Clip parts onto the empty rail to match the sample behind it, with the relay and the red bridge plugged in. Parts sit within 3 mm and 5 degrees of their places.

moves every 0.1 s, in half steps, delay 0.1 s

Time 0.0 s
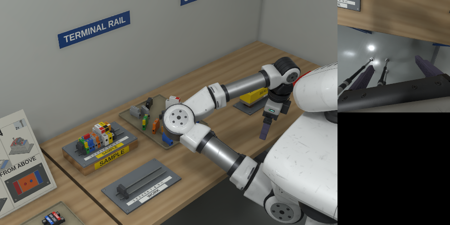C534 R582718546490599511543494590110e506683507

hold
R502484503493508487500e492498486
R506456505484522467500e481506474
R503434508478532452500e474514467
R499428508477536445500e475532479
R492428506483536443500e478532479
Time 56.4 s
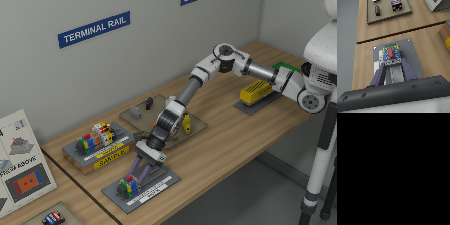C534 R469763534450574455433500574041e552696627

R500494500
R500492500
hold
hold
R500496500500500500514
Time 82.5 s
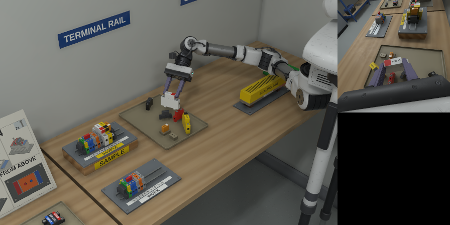C534 R501742632464563431411499546044e609726679

R469508375498516501500
R469512375500516500500
R469514375500516500500
R469514375500516500500
R469514375498516501500
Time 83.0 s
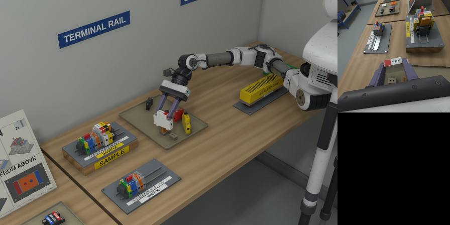C534 R494744604456563436418500557044e601720677

R467514376498516501500
R467516376500516500500
R467514376501516502500e413444444
R469514375501516502500
R468514377498516501500
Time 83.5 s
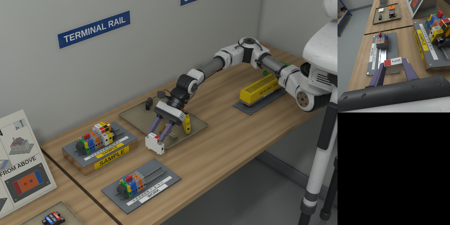C534 R485748569447562443427500568044e583707667

R467518383500514500500
R466520391500510500500
R469524416501506502500
R473526445
R482518476
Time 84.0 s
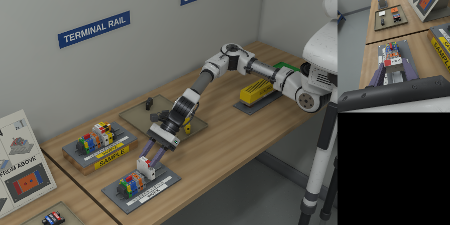C534 R479752544442562447432500574044e563705649

hold
R498500501
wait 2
R498506497
R496512495
R496518495
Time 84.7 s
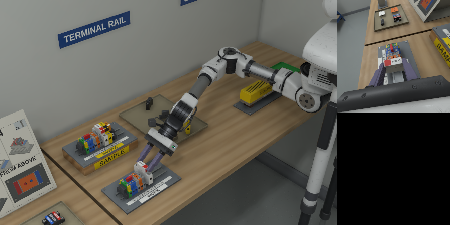C534 R476755541442562448433499574044e560708645

R499520498
R499526498
R500534500e496514495
R500538500
R498540501
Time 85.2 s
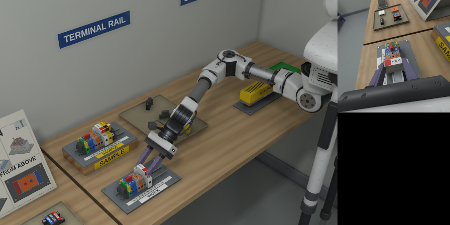C534 R476757540440560447433499574044e560711645

R500528500
R500516500
R500504500
R500494500
R500492500
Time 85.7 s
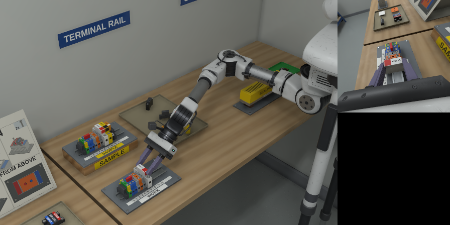C534 R476758540441560447433500574044e560711645

hold
hold
R500496500502500499514
R500500500
hold
hold
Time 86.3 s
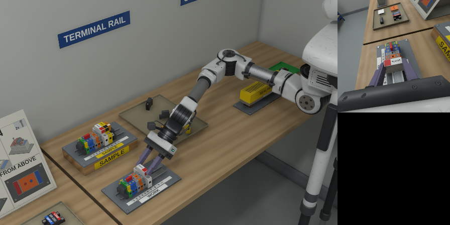C534 R476758540441562448433500574044e559709645

hold
hold
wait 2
R516478518500498500500
R529458536502492499500
R536456550504476495500
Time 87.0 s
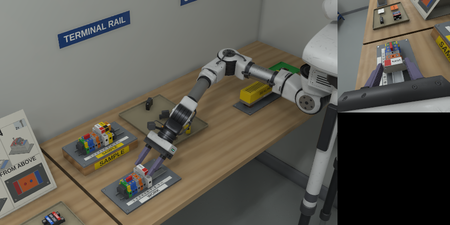C534 R477756541442563448433500574058e560708646

R535472551507460493500e538496542
R532484551509448491500e527550537
R535490549510438493500
R536492550510432493500
R536494553511430495500
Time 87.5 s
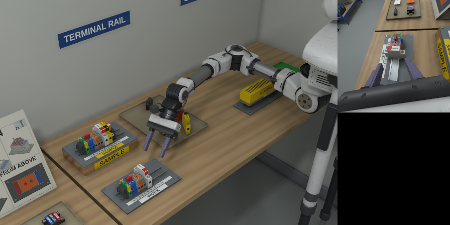C534 R485749554465569436412500547058e568711655

R534496554514430495500
R534500557516432498500
R533500560516432501500
R532500561516432501500
R530500562517432503500
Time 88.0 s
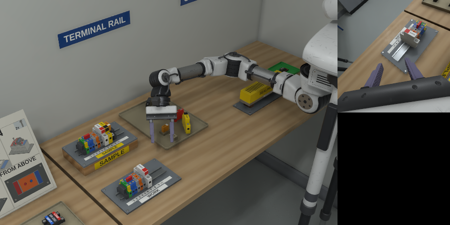C534 R493748566502576435400499496058e566717653

R528498563515432504500
R527498565515434507500
R527500565515434507500
R525500566514432509500e496452488
R524498567513432511500e505428494
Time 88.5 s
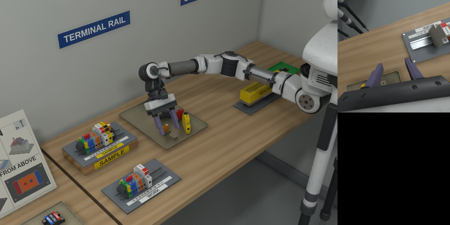C534 R501747582532583455419499442058e561713648

R522498568511434512500e512414496
R522498568508434511500e517426500
R521498566507432513500e522434504
R520498565505432514500e525452511
R522496568503434515500e533470525
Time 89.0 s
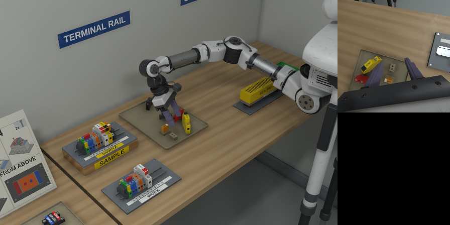C534 R507747599541590484465500407058e564695647

R524498574501436514500e542484538
R524504574500448510500
R523514562499470506500
R518516542
R510510520500498500500
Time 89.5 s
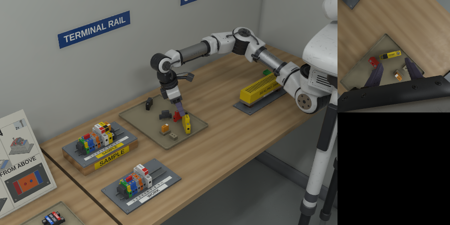C534 R513748618532594506517500401058e574691655

hold
hold
hold
hold
R506522498
R512544499
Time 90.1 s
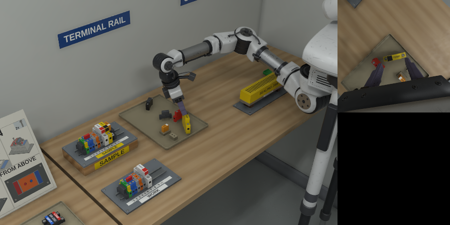C534 R514749620532595506518500402058e575691657

R514554499
R511544502
R508530501
R506520501
hold
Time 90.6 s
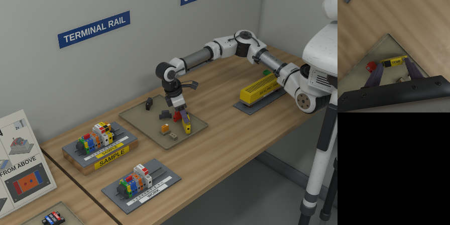C534 R517759620532594506518500402058e576696660

hold
hold
R500498500500500500460
R500500500500500500460
R500500500500500500460
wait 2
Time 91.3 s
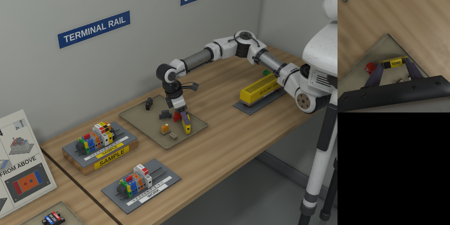C534 R517761620532594506518500402058e576697660

R500500500498500501460
R500500500500500500490
R500500500500500500490
R500500500500500500490
hold
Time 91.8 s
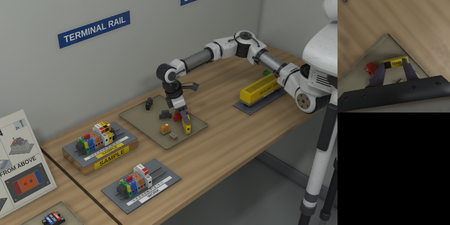C534 R517760620532595506518500402044e576697660

hold
hold
hold
R496472491
R489448478500506500500
R479444451501524502500
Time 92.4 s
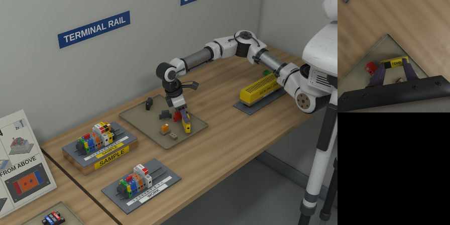C534 R516757619532595505517500402044e576696660

R472462431500546500500e470478465
R471478425500560500500
R474490433500566500500
R474496437500568500500
R473500438500568500500
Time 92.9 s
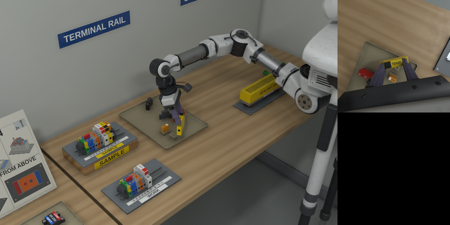C534 R511750605532595494479500402044e570692653

R473500438500568500500
R473502438500568500500
R474502440500568500500e495488489
R473502438500568500500e496482488
R471500439501568502500
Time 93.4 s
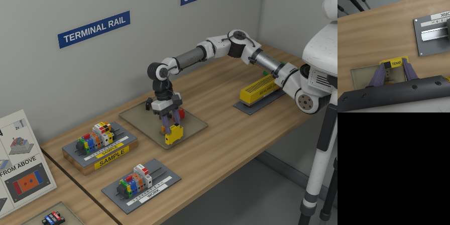C534 R504750589523594477428501431044e567691649

R471502439498568501500
R471502442498568501500e495494489
R471502442500568500500e492500489
R471500442500568500500e488496484
R471502442500568500500e487498482
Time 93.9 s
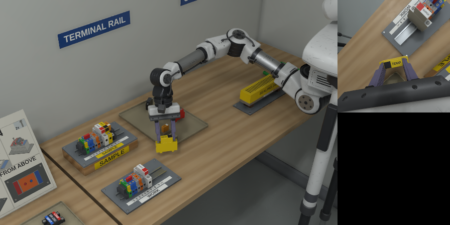C534 R496751572504595468401501488044e566688645

R470502445500568500500e486494478
R470502445500568500500e481500474
R470500445501568502500e477504472
R469502443501568502500e474504464
R467506437498566501500e471494449
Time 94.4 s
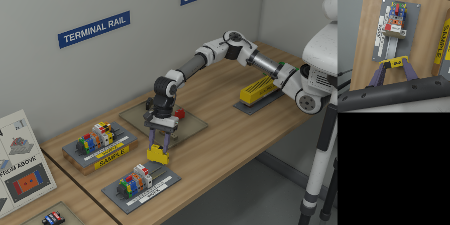C534 R489751558485595471411500546044e561688639

R463510435498562501500e465504441
R464516440500542500500e463518443
R470522452500520500500
R481516474
R493506490
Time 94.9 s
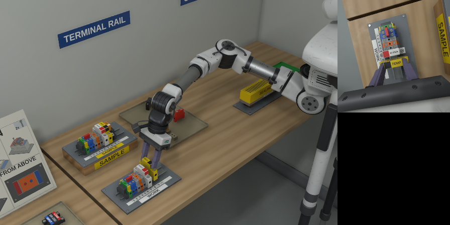C534 R481755545476595478433501574044e553690626

hold
hold
hold
R499506498
R498512497
R496518498
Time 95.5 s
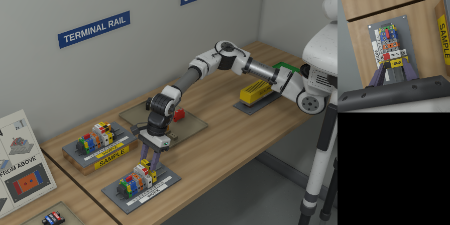C534 R480756543476594478433501574044e552691625

R497520500
R500526500
R502532499
R500538500
R500538500
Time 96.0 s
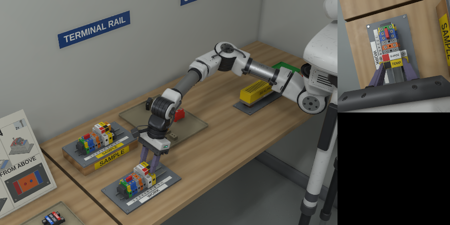C534 R480759543474594477433500575044e552692624

R500526500
R500514500
R500504500
R500494500
R500492500
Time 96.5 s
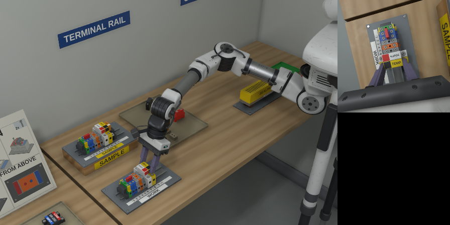C534 R479759543475594477433500574044e552692625

hold
hold
R500496500502500499514
R500500500
hold
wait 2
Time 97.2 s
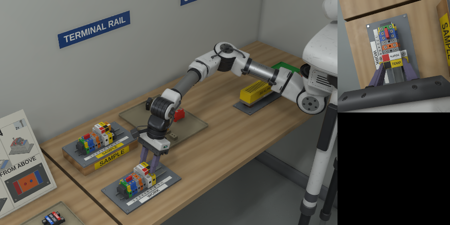C534 R479759543475594477433500574051e552692624

hold
hold
hold
R510476525500498500500
R519456550500494500489
R517452589503474498500
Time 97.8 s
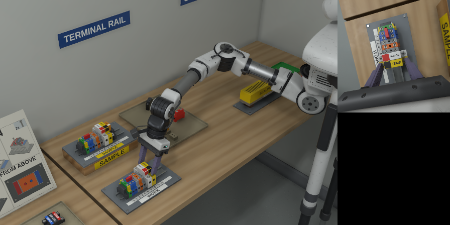C534 R480759543476594478433500574058e552692625

R509470612505454494500
R500488623507438493500
R497498618508432494500
R496500614511428495500
R493502613512428496500
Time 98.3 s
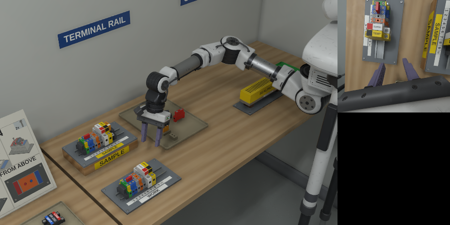C534 R482750568486596475412500548047e560694641

R493502613512428496500
R493502616512430499500
R493500616511430502500
R491502617511428502500
R491500617512428503500
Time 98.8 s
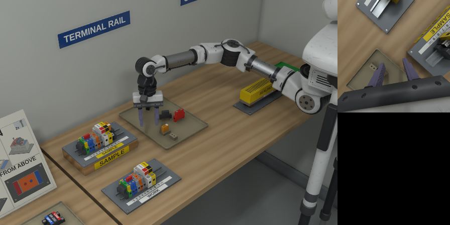C534 R480751597502598481401500489047e561699645

R489502619511428505500
R489500619509430506500
R488502617509430506500
R487502615509428509500
R487502615507428510500
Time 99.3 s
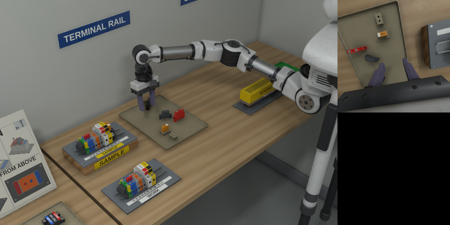C534 R478751627506600493425500434047e563700647

R486502621507436510500
R488504620504446509500
R491512597502466506500
R496518567
R499516533503496500500
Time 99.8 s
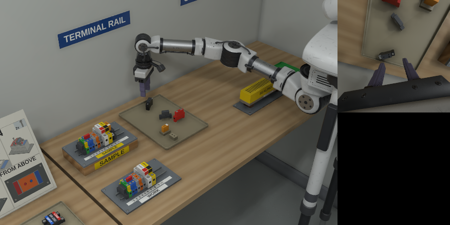C534 R475752656500600499470499405047e564702649

hold
hold
hold
R504524499
R509546499
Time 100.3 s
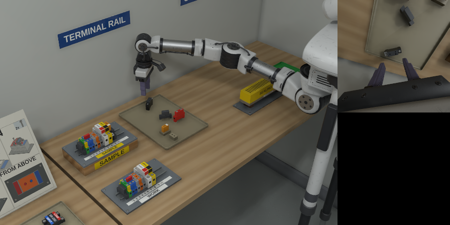C534 R474754662500600500473500404047e563703649

R512556499
R510544497
R508532497
R503518498
R502508499
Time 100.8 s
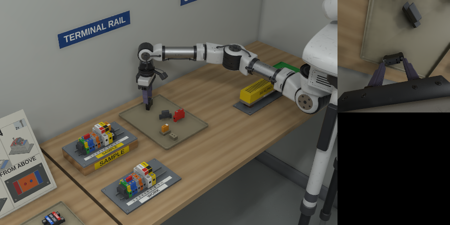C534 R477765662500600501473501404047e566708653

hold
hold
R500500500500500500460
R500500500500500500460
R500500500500500500460
hold
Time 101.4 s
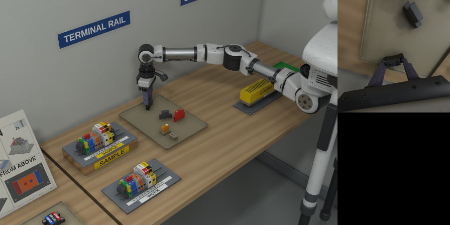C534 R477766662500600501473500404047e567708653

R500500500500500500460
R500500500500500500490
R500500500500500500490
R500500500500500500490
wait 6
R501470487
R502444469500504500500
R504438430500522500500
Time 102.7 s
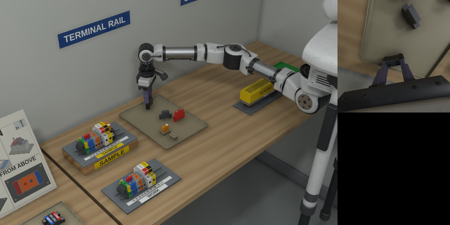C534 R477762660500600501473500404033e567708653

R508460395500542500500
R508480378500558500500
R511494381497566500500
R509500385497570500500
R509502385500572500500
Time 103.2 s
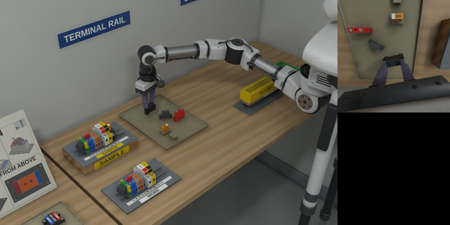C534 R479755635500600500436500423033e567701653

R509502385500572500500
R509502385500572500500e481480470
R508502388500572500500
R509502385500572500500
R509502385498572501500
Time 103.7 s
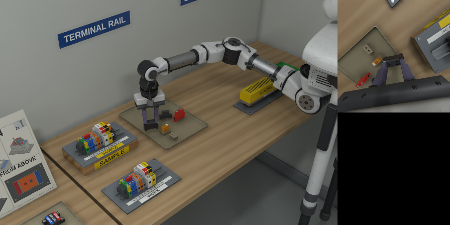C534 R481756606500600501403501475033e563697646

R510502387498572501500
R510502387499574498500
R509502385499572498500
R507500387500572500500
R507502387500570503500
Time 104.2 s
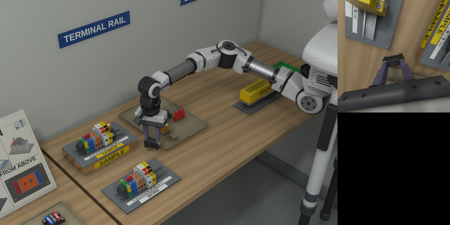C534 R484756577501600499407501537033e555694633

R506504382498564501500
R503510382498554501500
R496518402500534500500
R490524431500516500500
R490516465
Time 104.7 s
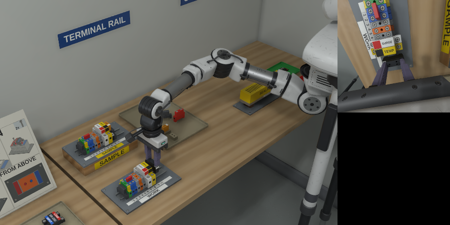C534 R484759550500600499432501573033e548694615

hold
hold
R501500502
hold
R500504500
R499512498
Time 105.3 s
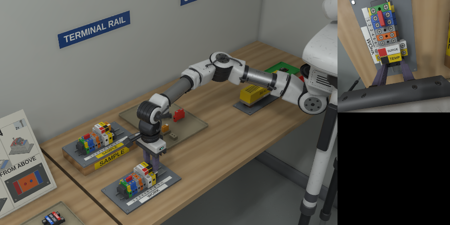C534 R484760547500600499432501574033e547696611

R497518500
R497520500
R497522500
R499530498
R500536500
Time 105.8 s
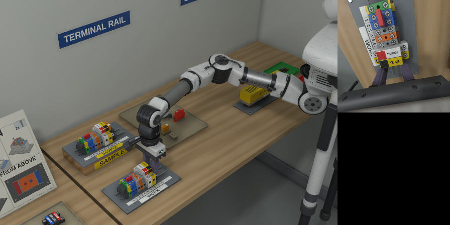C534 R483764547500600499432501574033e546698611

R500538500
R498532501502500499500
R498520501
R498508501
R498496501
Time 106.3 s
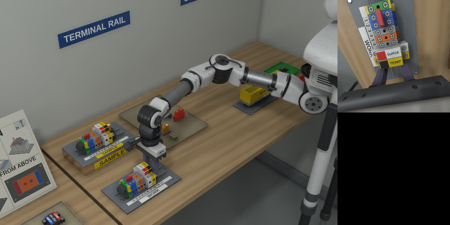C534 R483764546500600499432501574033e546698611

R500492500
R500490500
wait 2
R500494500500500500513
R500498500
R500500500
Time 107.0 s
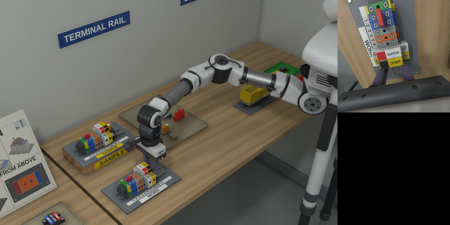C534 R483764546500600499432501574033e546698611

hold
hold
hold
hold
hold
R510478520500498500500
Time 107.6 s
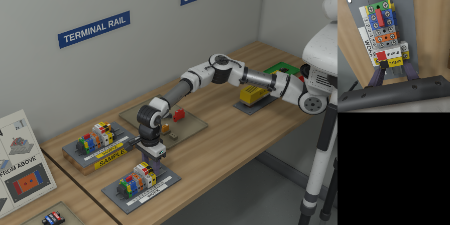C534 R483764546500600499432501574046e546698611

R519458543498494501495
R520454569494474505500
R517470582489454508500
R510484586485442511500
R508492583483438510500
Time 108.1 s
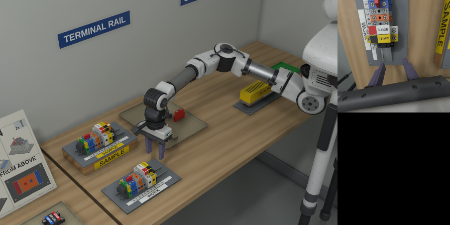C534 R487756561496600493418501557042e552693625

R507496581479436508500
R507500581477436506500
R505500583478436504500
R507500581478434501500
R508500580479434498500
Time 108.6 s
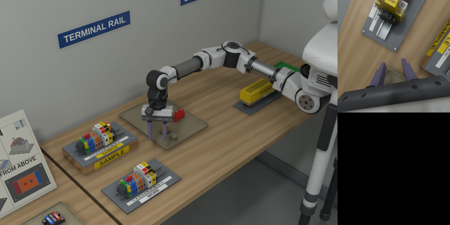C534 R488755581499596473400500506041e562702647

R510500582479436498500
R512498582479436495500
R512498585480436492500
R512500588481438491500
R513504589485444489500e484500477
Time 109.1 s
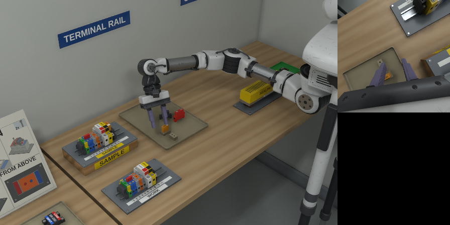C534 R491755602521590461412500452041e565711651

R512512578491462491500e488488484
R509518557498482497500e499492498
R505514531e501500504
Re502500503
R500502500
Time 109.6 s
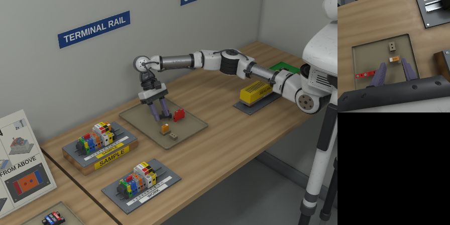C534 R493758617534586462425500433041e563711649

hold
R500500500500500500500
R500512497
R504534492
R509548489
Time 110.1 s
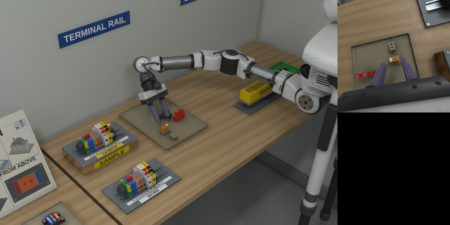C534 R493759617533586462425500433041e563711649

R507548490
R507538493
R505526496
R502512499
hold
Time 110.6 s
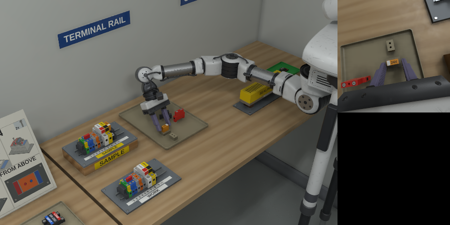C534 R495769615534586462425500433041e564717651

hold
R500500500500500500460
R500500500500500500460
R500500500500500500460
R500500500500500500461
hold
